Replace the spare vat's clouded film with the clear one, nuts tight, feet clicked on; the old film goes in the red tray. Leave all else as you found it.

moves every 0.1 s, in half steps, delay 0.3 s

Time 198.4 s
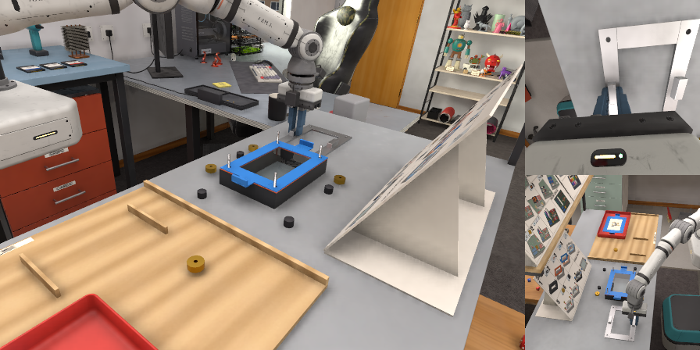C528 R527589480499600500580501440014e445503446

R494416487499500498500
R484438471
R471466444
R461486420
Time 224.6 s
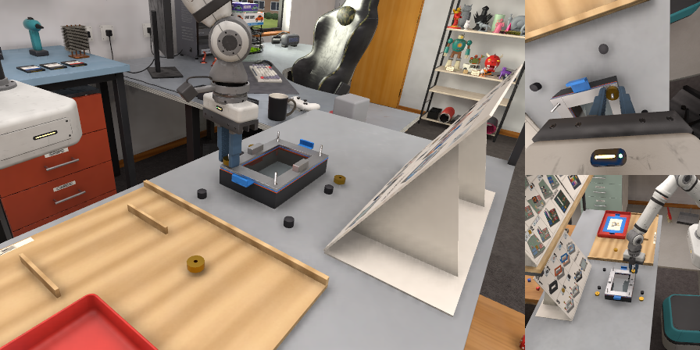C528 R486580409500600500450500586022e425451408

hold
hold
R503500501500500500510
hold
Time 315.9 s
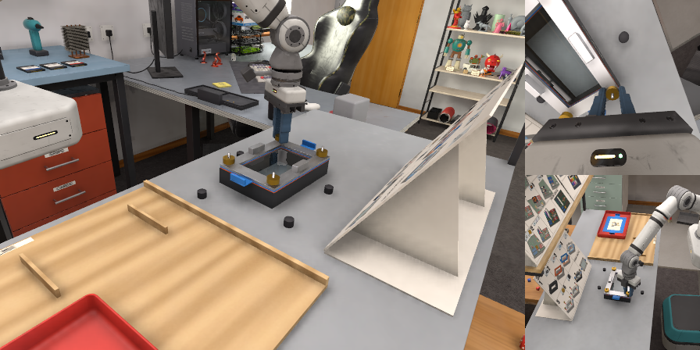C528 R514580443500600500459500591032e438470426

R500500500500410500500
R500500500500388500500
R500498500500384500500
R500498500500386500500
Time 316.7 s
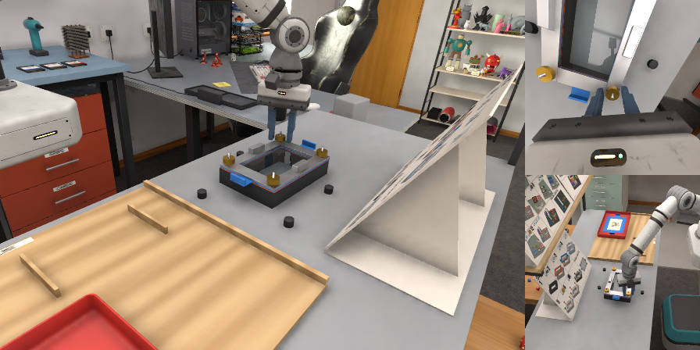C528 R514580443500600500400500508032e438470426

R497498499500384500500
R497500499500386500500
R500500500500386500500
R500500500500384500500
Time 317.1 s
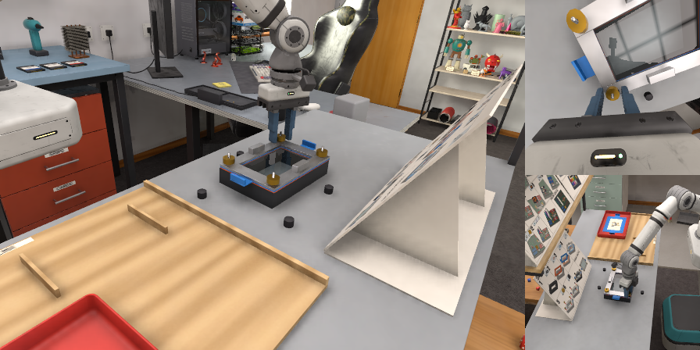C528 R514580443500600500429500430032e438470426

R500500500498384501500
R500500500498384501500
R501500502500384500500
R500500500500386500500
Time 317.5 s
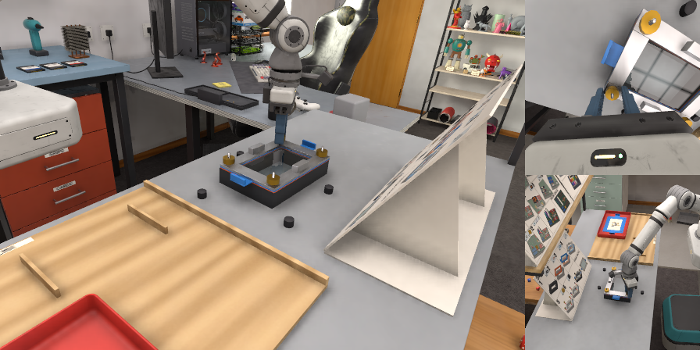C528 R514580443500600500505500400032e438470426

R499498498500386500500
R500498500500384500500
R500498500500384500500
R498500501500384500500
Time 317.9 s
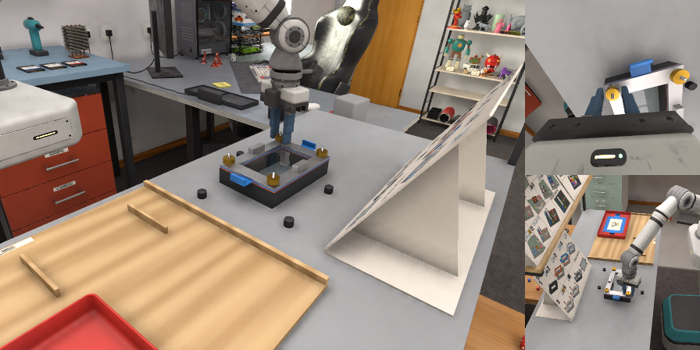C528 R514580443500600500578500437032e438470426

R498500501500384500500
R500500500500386500500
R500500500500386500500
R500500500500384500500
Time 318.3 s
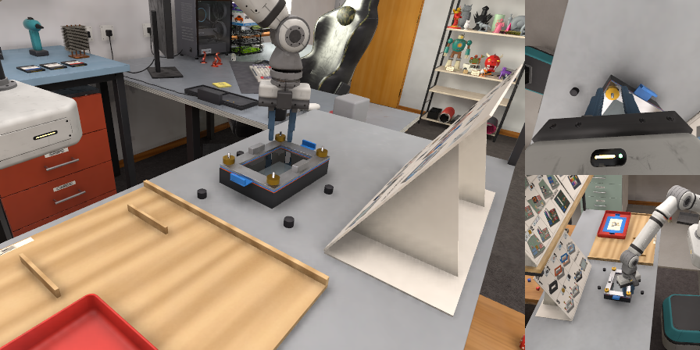C528 R514580443500600500596500527032e438470426

R500498500500392500481
R500498500502432499500
R500500500502474499500
hold
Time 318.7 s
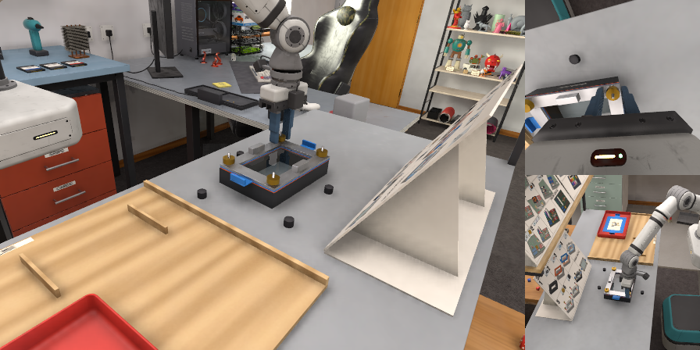C528 R514580443500600500545500589032e438470426

hold
hold
hold
hold
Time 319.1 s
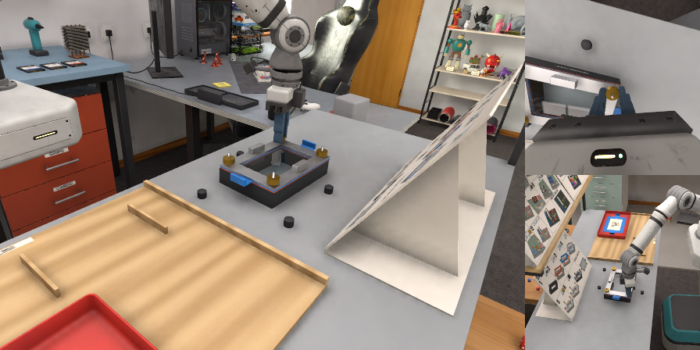C528 R514580443500600501535499594022e438470426

R500500500500548500500
R500500500498594501500
R500500500498614501500
R500500500500614500500
R500500500500614500500
R499500498500616500500
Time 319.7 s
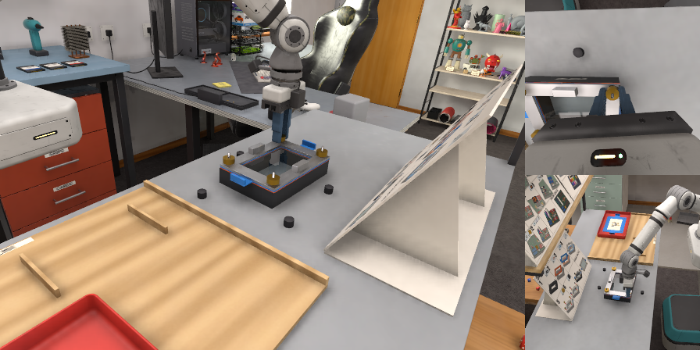C528 R514580443500600500571500570022e438470426

R499500498500616500500
R499500498500616500500
R499500498500616500500
R499500498501616502500
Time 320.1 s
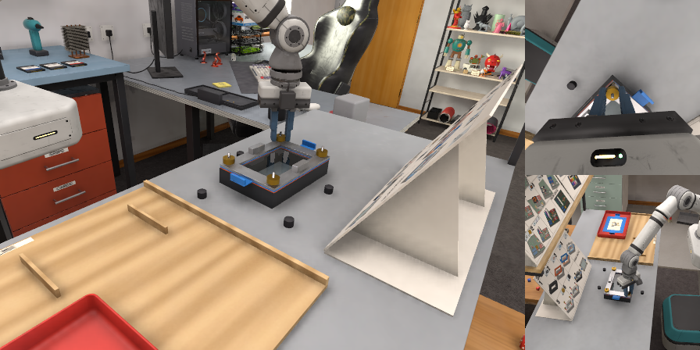C528 R514580443500600500600500493022e438470426

R499500498501614502500
R499500498500614500500
R499500498500616500500
R499500498500616500500
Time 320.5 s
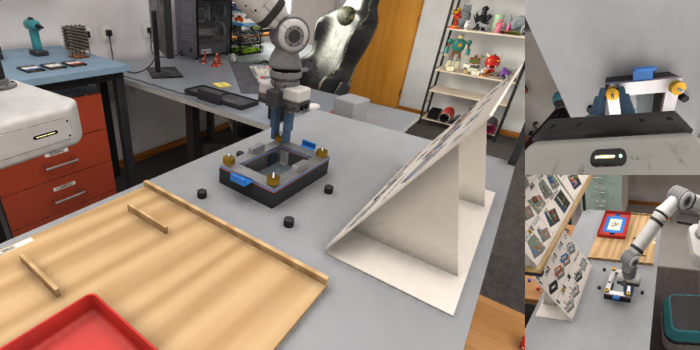C528 R514580443501600500561500421022e438470426

R499500498500616500500
R499500498500616500500
R500502500500616500500
R500502500500614500500
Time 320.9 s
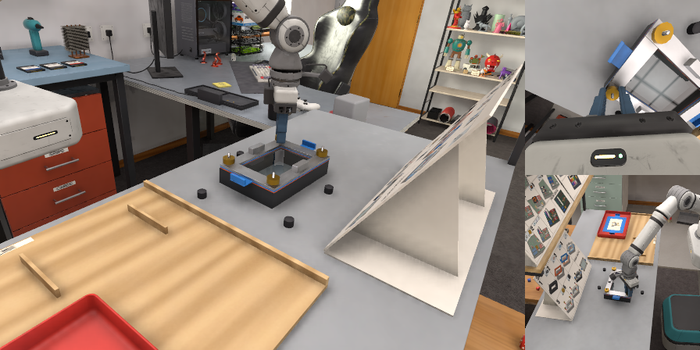C528 R514580443500600500482500402022e438470426

R500502500500614500500
R500502500500612500500
R500502500500594500500
R500502500500570500500
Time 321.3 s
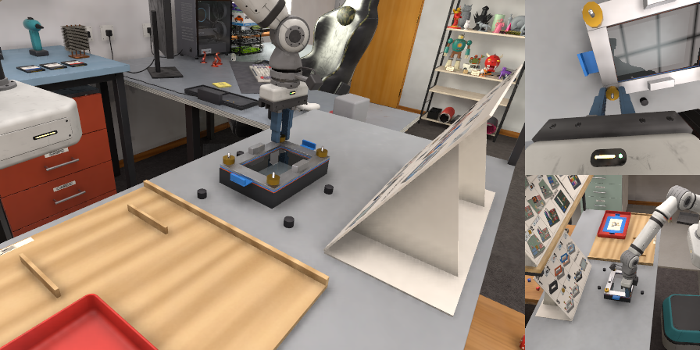C528 R514580443500600499415500448022e438470427

R500502500500550500500
R500502500500536500500
R500502500500522500500
hold
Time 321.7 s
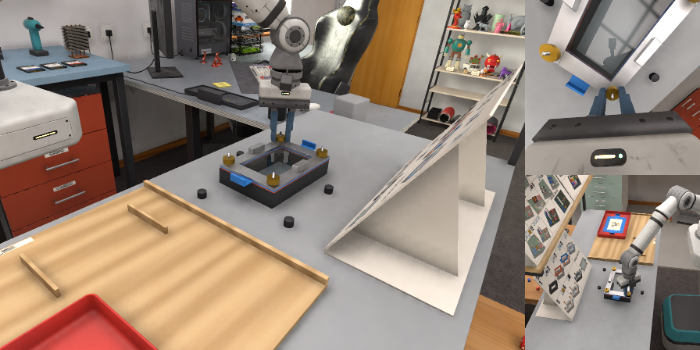C528 R514580443500600499400500506022e438470427

hold
R500502500500504500516
hold
hold
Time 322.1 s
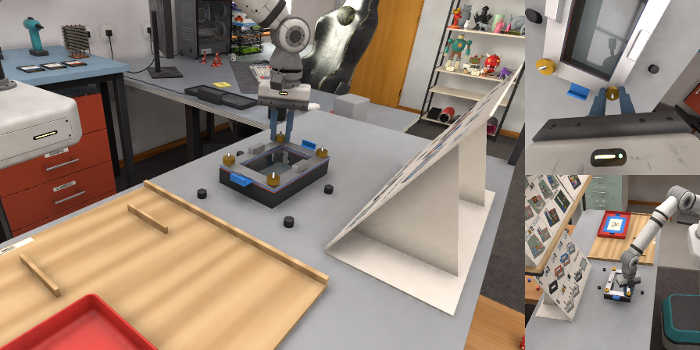C528 R514580443500600499401500517022e438470427

hold
hold
hold
R498494501500498500500
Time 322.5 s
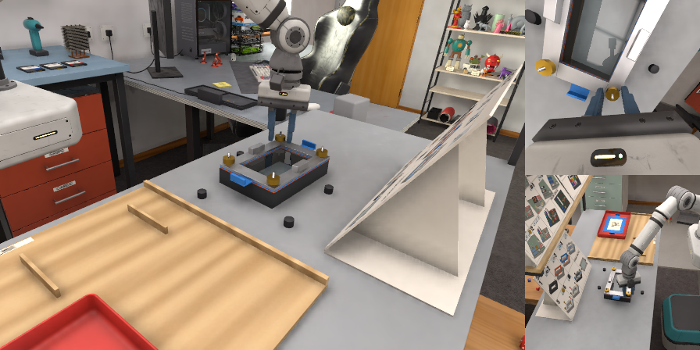C528 R514581443500600499402500518038e438470427

R494476500500490500500
R483456499500482500496
R454456496502474499500
R428468492500470500500
R410486490500470500500
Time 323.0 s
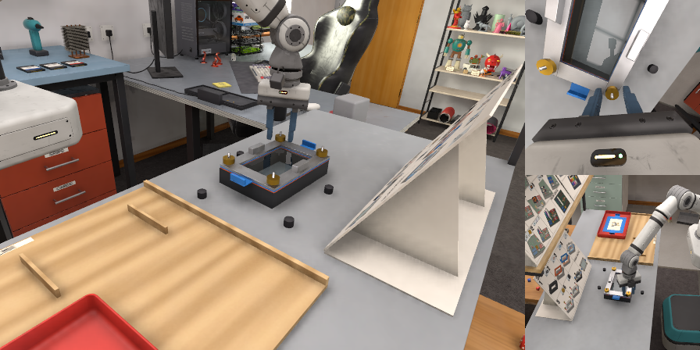C528 R513578443500600499401500514038e436467426

R411502491500472500500
R435530494501482502500
R465550495501490502500
R489556497
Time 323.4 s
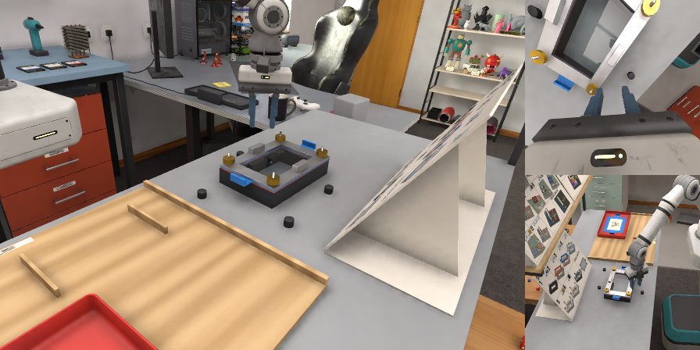C528 R497572441500600500400500493034e426454425

R497546499
R500524500
R500508500
hold
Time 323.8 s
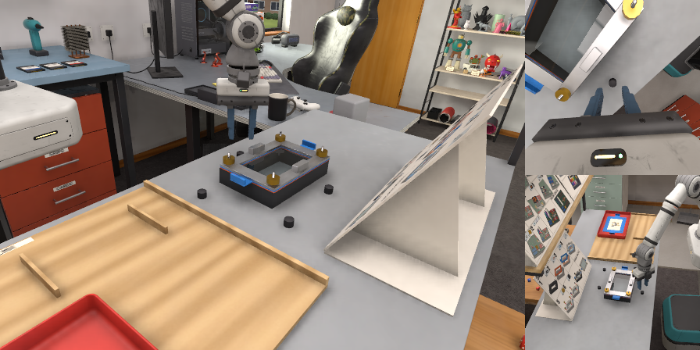C528 R491582441500600500401500486034e428457426

hold
hold
R500516500
R500532500
R500538500
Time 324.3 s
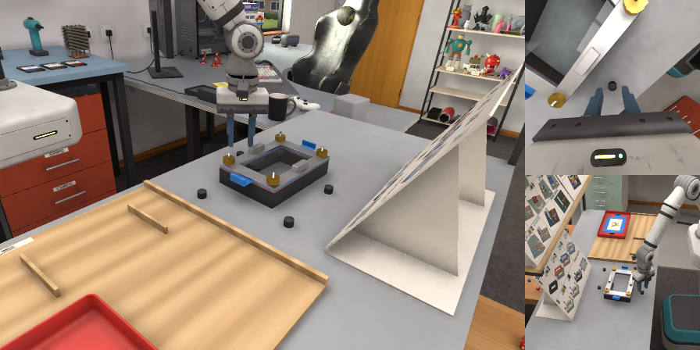C528 R491584441500600500401500486034e429457426

R500530500
R498516501
hold
hold
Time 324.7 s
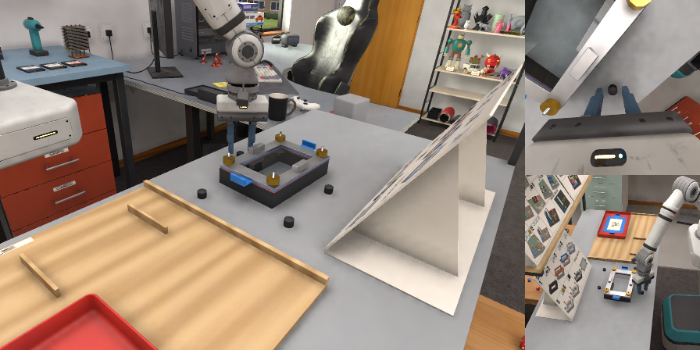C528 R491590441500600500401500486034e432461426

R499500498500500500474
hold
hold
hold
hold
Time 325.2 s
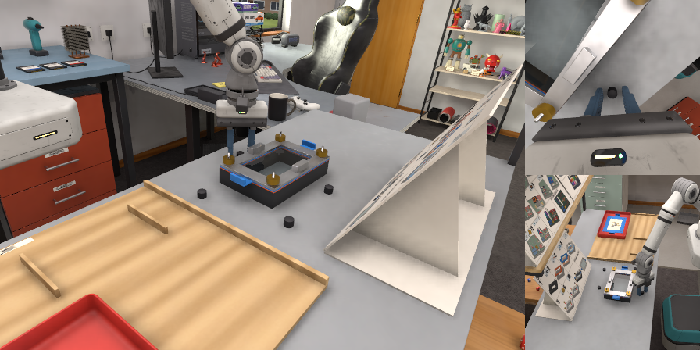C528 R490591441500600500401500486034e432462427

hold
hold
hold
R500478500500500500494
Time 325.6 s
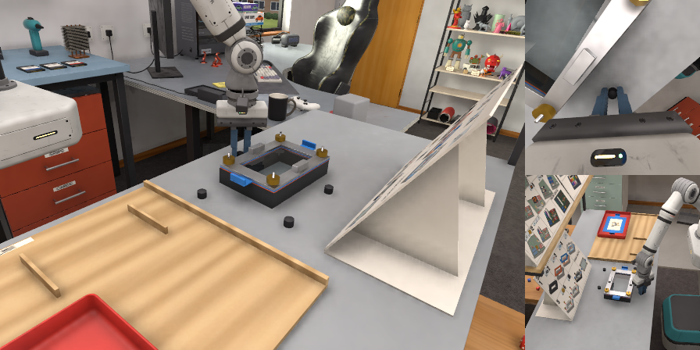C528 R490591440500600500401500486015e432462426

R500452500
R500426500
R501416502
R513424502
R528440503
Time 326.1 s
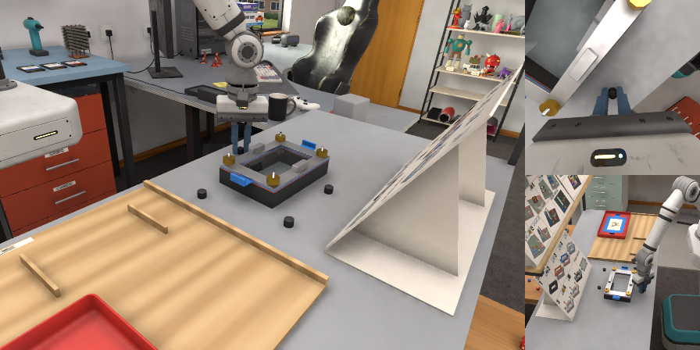C528 R490585440500600500401500486015e428456425

R554466505
R576486509
R583500510
R576502509
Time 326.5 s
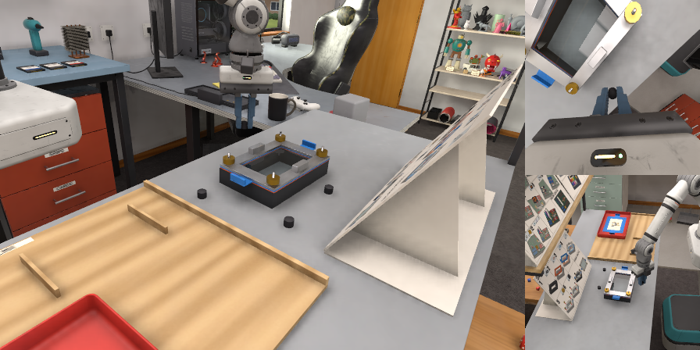C528 R495570441500600500401500486015e426453424

R552506506499500498500
R530510503
R513508502
hold
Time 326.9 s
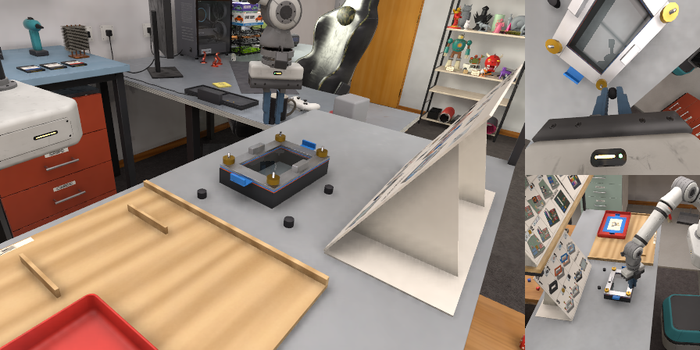C528 R511570443499600500401499486015e434464426

hold
hold
hold
hold
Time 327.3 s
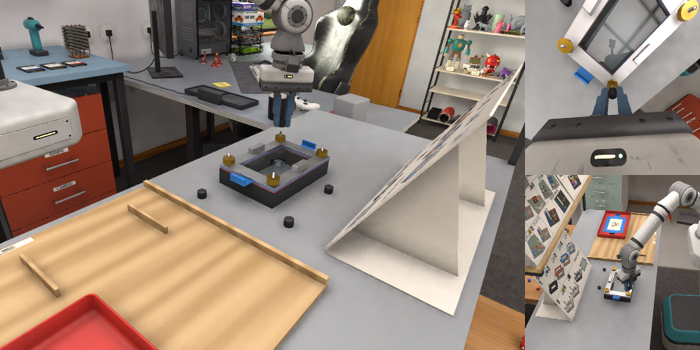C528 R514571443500600500401500486016e435466426

hold
R500510500
R500520500
R500522500
R500518500
hold
R500504500
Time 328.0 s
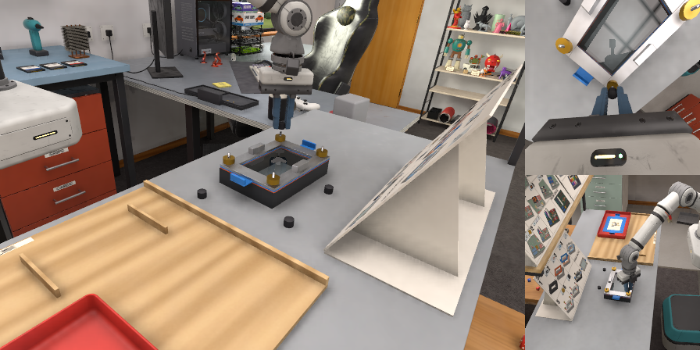C528 R514574443500600500401500486016e436467426

hold
hold
hold
R500504500
R500510500
